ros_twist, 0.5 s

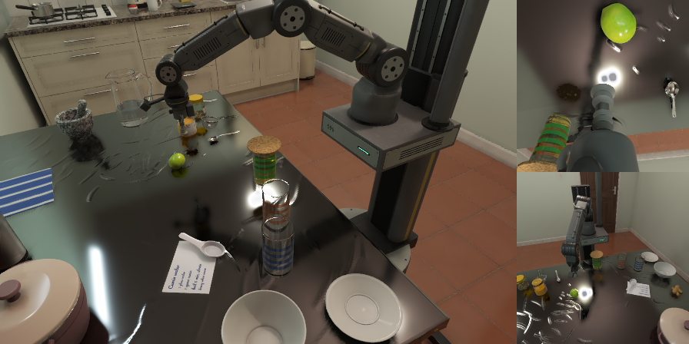R 638 -193 136, -1 0 -100, 0 -100 0, 40. Base. Camera 809 721 632, -34 -73 -59, -90 44 -4

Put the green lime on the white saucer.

twist: {linear: {x: 0.058, y: -0.056, z: -0.086}, angular: {x: 0.00, y: 0.00, z: 0.00}}
gripper: {position: 0.040}
cmd_vel: {linear: {x: 0.000, y: 0.000}, angular: {z: 0.000}}
